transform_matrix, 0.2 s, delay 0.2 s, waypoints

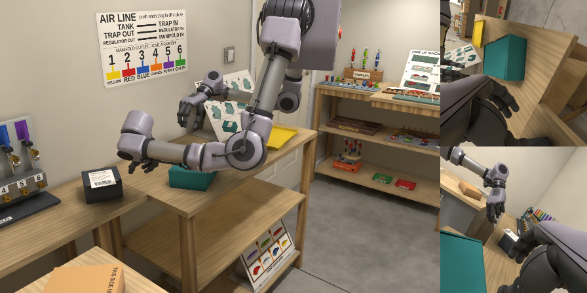R 425 -74 172, 9 37 -92, 41 83 38, 43, tips 15 18 125, 23 76 126, 5 76 125, -11 40 66, -27 37 59. L 470 251 125, 61 -6 -79, 38 90 23, 41, tips 15 -19 124, 23 -75 125, 5 -74 125, -11 -40 66, -27 -38 60. Base. Camera -92 1187 638, 28 -88 -38, -96 -30 0
right matrix: -0.908 0.410 0.088 0.425 0.412 0.831 0.373 -0.074 0.080 0.375 -0.923 0.172; gripper: 0.043; thumb: 0.015 0.018 0.125; index: 0.023 0.076 0.126; middle: 0.005 0.076 0.125; ring: -0.011 0.040 0.066; little: -0.027 0.037 0.059
left matrix: -0.691 0.383 0.613 0.470 0.441 0.896 -0.063 0.251 -0.573 0.226 -0.788 0.125; gripper: 0.041; thumb: 0.015 -0.019 0.124; index: 0.023 -0.075 0.125; middle: 0.005 -0.074 0.125; ring: -0.011 -0.040 0.066; little: -0.027 -0.038 0.060
base: 0.000 0.000 0.000

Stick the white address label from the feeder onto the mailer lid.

right matrix: -0.908 0.410 0.088 0.425 0.412 0.831 0.374 -0.073 0.080 0.375 -0.923 0.172; gripper: 0.044; index: 0.023 0.076 0.125
left matrix: -0.047 0.644 0.764 0.504 0.850 0.428 -0.308 0.293 -0.525 0.634 -0.567 0.115; gripper: 0.042; index: 0.023 -0.076 0.125; middle: 0.005 -0.075 0.125; ring: -0.011 -0.039 0.066
